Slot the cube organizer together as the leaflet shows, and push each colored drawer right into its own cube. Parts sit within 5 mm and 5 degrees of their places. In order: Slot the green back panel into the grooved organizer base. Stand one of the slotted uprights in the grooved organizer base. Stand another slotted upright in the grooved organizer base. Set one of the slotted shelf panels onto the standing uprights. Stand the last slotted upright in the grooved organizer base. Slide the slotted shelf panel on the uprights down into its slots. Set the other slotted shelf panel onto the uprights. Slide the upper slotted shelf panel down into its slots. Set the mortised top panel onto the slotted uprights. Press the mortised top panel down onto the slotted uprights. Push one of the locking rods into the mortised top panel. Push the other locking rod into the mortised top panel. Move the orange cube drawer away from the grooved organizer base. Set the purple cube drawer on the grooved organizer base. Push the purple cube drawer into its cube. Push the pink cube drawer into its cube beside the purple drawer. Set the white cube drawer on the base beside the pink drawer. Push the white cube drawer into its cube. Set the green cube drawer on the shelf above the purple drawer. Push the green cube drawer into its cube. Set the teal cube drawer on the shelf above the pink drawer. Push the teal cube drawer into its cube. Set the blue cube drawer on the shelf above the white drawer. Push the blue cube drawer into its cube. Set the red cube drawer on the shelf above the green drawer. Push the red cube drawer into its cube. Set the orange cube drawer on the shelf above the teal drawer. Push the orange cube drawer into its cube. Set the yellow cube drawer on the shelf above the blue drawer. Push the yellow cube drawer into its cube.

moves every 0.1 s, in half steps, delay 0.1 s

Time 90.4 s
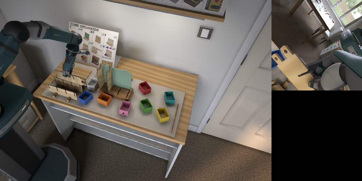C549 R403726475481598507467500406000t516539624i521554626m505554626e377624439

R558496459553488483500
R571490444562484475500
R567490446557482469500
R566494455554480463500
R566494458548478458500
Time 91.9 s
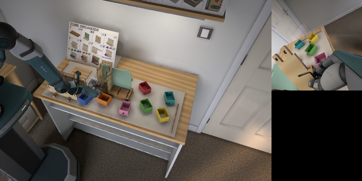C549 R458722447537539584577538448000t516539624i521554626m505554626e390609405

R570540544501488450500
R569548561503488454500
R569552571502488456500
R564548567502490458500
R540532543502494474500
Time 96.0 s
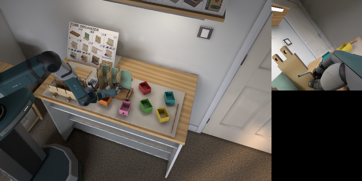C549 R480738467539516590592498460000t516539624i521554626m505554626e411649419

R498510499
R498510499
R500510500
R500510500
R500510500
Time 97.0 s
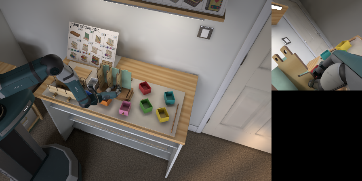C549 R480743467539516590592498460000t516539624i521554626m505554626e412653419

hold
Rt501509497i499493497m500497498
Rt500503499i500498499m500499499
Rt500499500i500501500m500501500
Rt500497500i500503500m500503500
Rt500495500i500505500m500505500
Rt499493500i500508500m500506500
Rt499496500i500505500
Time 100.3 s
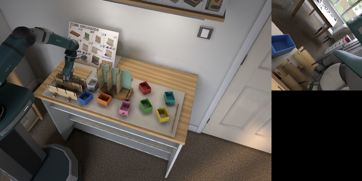C549 R398745484489599504467500406014t515533624i521562626m505562626e377638448

hold
R500500500500500500500
R500500500
B496500500
B488500500
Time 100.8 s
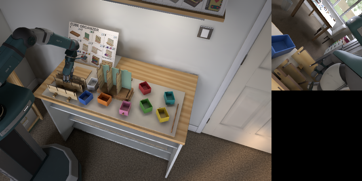C549 R398746484489599504466500406014t515533624i521562626m505562626e376638448

B480500500
B481500500
hold
hold
hold
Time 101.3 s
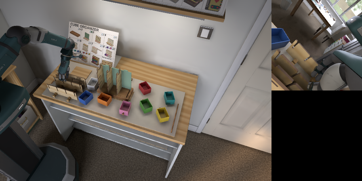C549 R392746486489599504467500406014t515533624i521562626m505562626e370638451

hold
hold
R497498500t500501500i500498500m499499500
R497498500t500507498i500495498m500498499
Rt500503500i500496500m500496500
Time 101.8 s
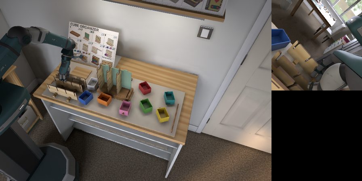C549 R392745486489599504467500406013t516533624i521561626m504561625e370638451

Rt500506498i500495498m500498499
Rt501511497i499493498m500496499
Rt500501500i500499500m500499500
Rt500504499i500498500m500498500
Rt499494502i500504501m500501501
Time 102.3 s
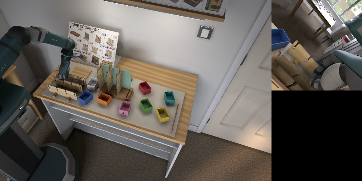C549 R391745486489599504467500406000t516541623i521555625m504557625e370638451

Ri500503501
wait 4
R498500499
hold
hold
hold
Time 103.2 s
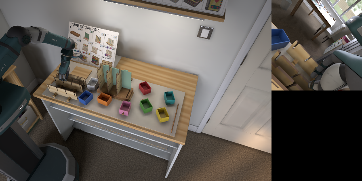C549 R391745486489599504467500406007t515536624i521558626m504558625e370638451

R501514498
R504526498
R504528498
R503524500
R500522500
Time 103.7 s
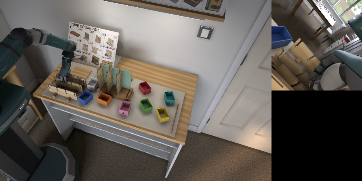C549 R392751486489599504466500406007t515536624i521558626m504558625e371642452

R499520502
hold
R498504499
hold
hold
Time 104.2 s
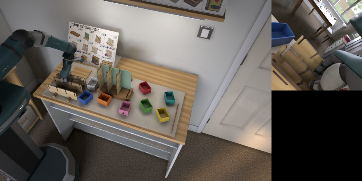C549 R392753486489599504467500406007t515536624i521558626m504558625e371644452

hold
hold
Rt500505500i500495500m500495500
hold
Ri500494500m500495500
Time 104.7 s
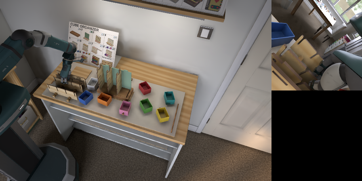C549 R392753486489599504467500406002t515538625i521556626m504555626e371643452

Rt501503499i500498499m500499499
Rt501508497i500496498m500498498
Rt502512495i499493496m500497497
Rt501512496
Rt501512496i499492497m500496498
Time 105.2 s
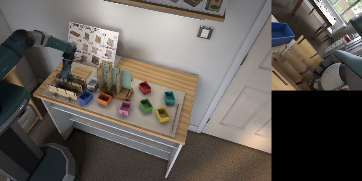C549 R392753486489599504467500406001t515539624i521555625m504555625e371643452

hold
hold
R501490498
R501480498
R501466498
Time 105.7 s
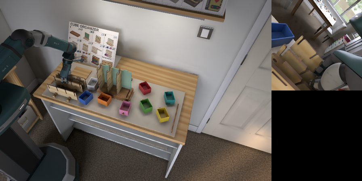C549 R392752486489599504466500406000t515539624i521555625m504555625e371642452

R502452501
R500432500
R500416500
R500406500
R498412499
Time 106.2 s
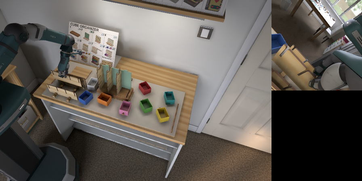C549 R392733486489599505466501406000t515540624i521555625m504555625e369630447

R498444499
R500480500
hold
hold
B501500500
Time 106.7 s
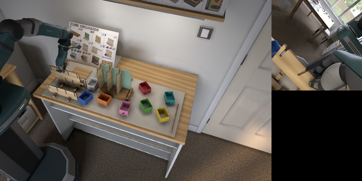C549 R392726486489599504466500406000t515540624i521555625m504555625e368626445

B509500500
B521500500
B528500500
B524500499
hold
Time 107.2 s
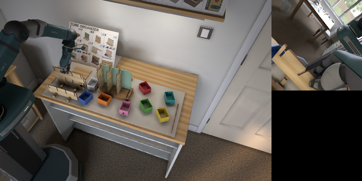C549 R402726483489599504466500406000t515540624i521555625m504555625e377627442

hold
hold
hold
hold
hold
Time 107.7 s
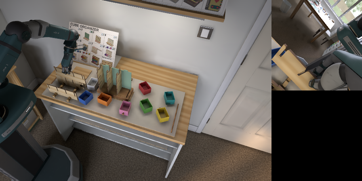C549 R402726483489599504466500406000t515540624i521555625m504555625e377627442

hold
R517492491513482513500
R535486481529464525500
R543482478535454527500
R542482479533454526500
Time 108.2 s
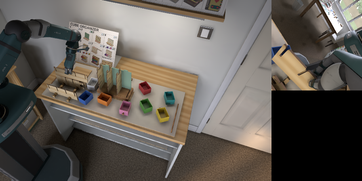C549 R407724480474595516486513402000t515540624i521555625m504555625e380622437

R539482482533452523500
R541482483534450521500
R539482482534450519500
R538482484533448516500
R538484487532446515500
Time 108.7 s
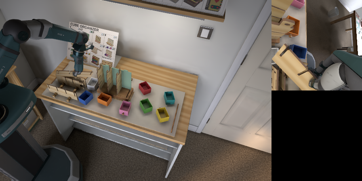C549 R417719475447581525524543413000t515540624i521555625m504555625e385616428

R538484487531444512500
R538482487530444511500t500511496m500496499
R540482488528442509500
R542482495528440506500
R543482503528438504500
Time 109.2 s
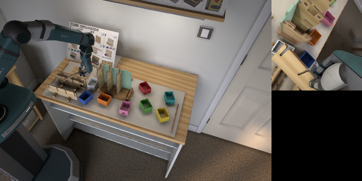C549 R426714472431571514554563445000t514540624i521555625m504555626e388615423

R544482512526434502500
R545482517524432501500
R547482521521432499500
R547480521520432498500
R547480521518428496500
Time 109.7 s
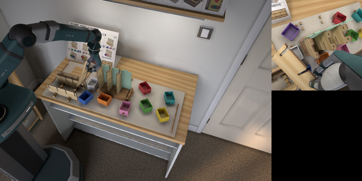C549 R439709475431571482571570505000t514540624i521555625m504555626e393620424

R544480522516428495500
R544480522515428494500
R544480522513428493500
R542480520513426493500
R540480521513426490500
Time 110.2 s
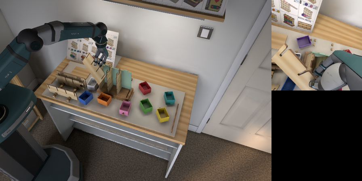C549 R451705480454577456556564553000t514540624i521555625m504555626e396625426

R540480521511426489500
R538480517509430489500
R523488510505456491500
R508496503502484497500
hold
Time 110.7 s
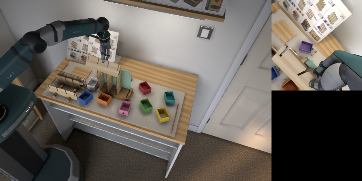C549 R460701483488583446525555580000t514540624i521555625m504555626e398630428

hold
R505506506501500498500
R507512513t500510497i500493498m501496498
R506516515t500509497
R505518516t500508497
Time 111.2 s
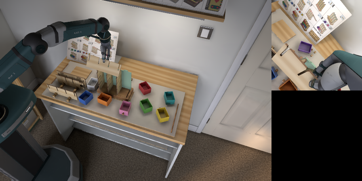C549 R461703485488583446525555580001t514539624i521555626m504555625e399633430

R505516514501498498500
R503516512i499494497m500497498
R504518511500500500500
R504518511
R503518510t500507498
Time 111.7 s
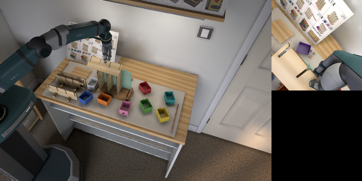C549 R463707489489584446524555580001t514540624i521556626m504556626e401640432

R501516506t501506498i500493498m500495498
R500510503
hold
hold
R500502500
Rt501506499i500494498m500497499
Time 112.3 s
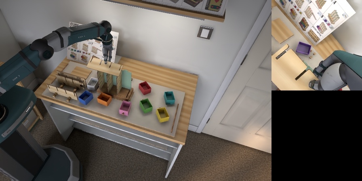C549 R463709490489583446524555580003t514538624i521556626m504556626e401642433

R500504500t500502500i500498500m500499500
R501506498t500499500i500501500m500501500
R500506497t500497500i500503500m500503500
R500504497t500496499i500505499m500505499
R498504499t501484500i500516499m500515499
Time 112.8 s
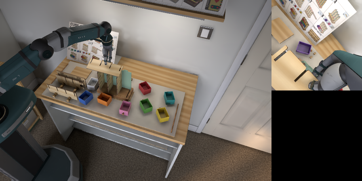C549 R463711489489584446524555580010t514535624i522560626m504559626e401642433

R500504497t501484500i499514499m500514499
Rt501490500i499509499m500509499
R498500499i500501500
Rt501501500
hold
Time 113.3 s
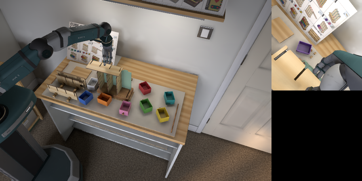C549 R463711489489584446524555580035t515522624i521572625m504572625e401641432

R500498500t500507500i500494500m500495500
R504480505t500512500i500487500m500489500
R504462511t500512500i500487500m500489500
R501470508t500506500i500493499
R500488503t500503500i500496499m500495500
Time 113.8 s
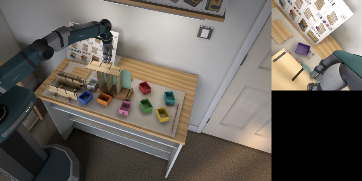C549 R463706491489584447524554580012t515533624i521559626m504561625e401643433

Ri500497499m501500500
Rt501507497i499494498m500499499
Rt500503499i500499500m500499500 B499500500
Rt500501501i500502501 B490500500
Rt500502500i500501500 B476500501
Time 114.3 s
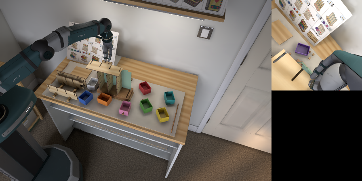C549 R463706491489584446524555580004t516538623i521555624m504559625e401644433

Rt501510497i499494498m500497499 B465500501
Rt500499500i500501500m500499500 B463500501
B474500501
Rm500501501
hold
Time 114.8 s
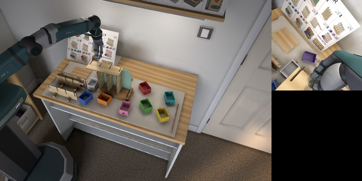C549 R448706497489584446524555580006t515537624i521557625m504557625e386644439

hold
hold
hold
hold
hold
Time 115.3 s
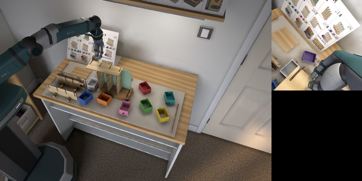C549 R449706496489584446524555580007t515536624i521558625m504558625e387644439

hold
hold
R485488496498532506500
R471478495495564509500
R464472495494578511500
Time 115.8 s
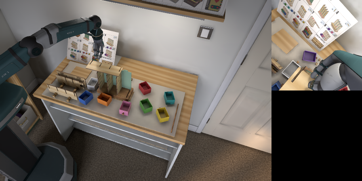C549 R445704496474582449539557572007t515536624i521558625m504558625e386642438

R462472493493578509500
R463474492491578508500
R462474491489578507500
R462472491488576506500
R460472489486576505500
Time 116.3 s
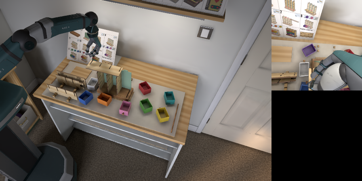C549 R435697495442577471570564532007t515536624i521558625m504558625e383633436

R460472489485576503500
R457474490483576502500
R456482491483572502500
R456496491482572501500
R455524493481572498500
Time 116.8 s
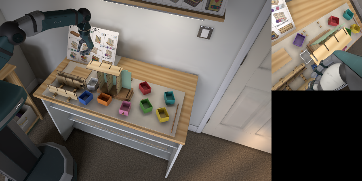C549 R423692494433574508568566466007t515536624i521558625m504558625e376619432

R455550493480570497500
R452572493478568496500
R452584493476566494500
R452588493476566492500
R451586495476566489500
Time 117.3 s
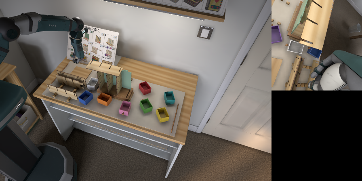C549 R411710493450581530534551421007t515536624i521558625m504558625e371618434

R450586496474564488500
R450586499473562486500
R450588499472560484500
R451586498473560482500
R451586498473558479500
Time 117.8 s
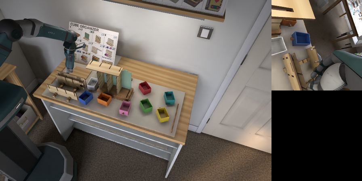C549 R399734492480593529489528404007t515536624i521558625m504558625e368626443

R456580498473554479500
R473550499483534487500
R491518498
hold
hold
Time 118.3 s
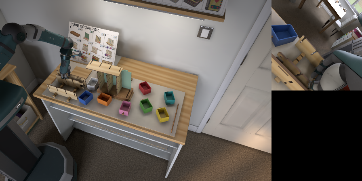C549 R393745492496598520467517407007t515536624i521558625m504558625e367633449

hold
R500500500
R500508500
R500520500
R502528501
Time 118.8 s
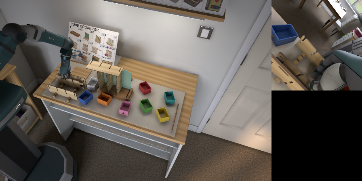C549 R394747492496598520467517407007t515536624i521558625m504558625e367634450

R501524498
R500520497
R498518499
R500514500
R500508500
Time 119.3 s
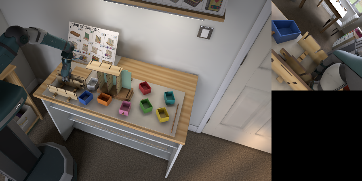C549 R394753492496598520467517407007t515536624i521558625m504558625e368638451

R500502500
hold
hold
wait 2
Rt500504501i500497501m500495500
hold
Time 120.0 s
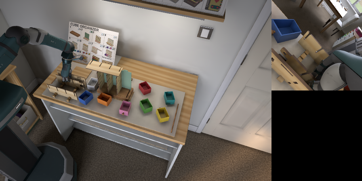C549 R394753492496598520467517407007t515536624i521558625m504558625e368638451

Rt500505500i500495500m500494500
Rt500503499i500497499m500498499
Rt500508497i500496498m500498498
Rt501513495i499494497m501497497
Rt501515495i499493497m501496498
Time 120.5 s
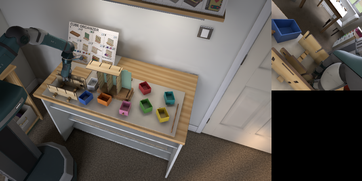C549 R394753492496598520467517407002t515538625i521555625m504555626e368638451

Rt501513495i499492497m501495498
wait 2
R501490498
R501480498
R500466500501502498500
R498454499
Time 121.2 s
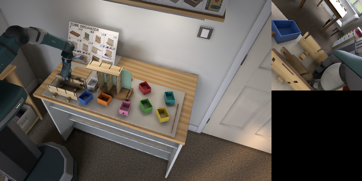C549 R394750492496598520467517407001t515539624i521555625m505555625e367635450

R498434499500500500500
R501414498
R501406498
R500410500
R500444500
